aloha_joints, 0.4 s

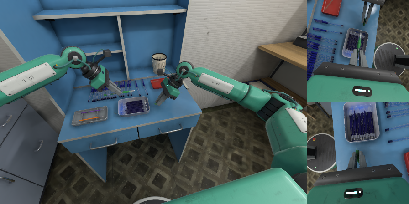R joints 65 49 -64 102 -81 74 -43, 584 -160 38, -1 56 -83, 100 1 0, 9. L joints 88 34 -80 98 -75 69 -28, 600 27 135, 0 -56 -83, -100 -2 1, 8. Torso joints 453. Base. Camera 135 -21 498, 69 -17 -70, -24 -97 0
[1.530, 0.601, -1.394, 1.703, -1.314, 1.196, -0.487, 0.07, 1.134, 0.847, -1.113, 1.781, -1.422, 1.299, -0.758, 0.08, 0.453, 0.000, 0.000, 0.000]

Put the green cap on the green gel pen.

[1.530, 0.602, -1.394, 1.703, -1.314, 1.196, -0.487, 0.00, 1.267, 0.744, -1.079, 1.746, -1.380, 1.391, -0.638, 0.00, 0.453, 0.000, 0.000, 0.000]
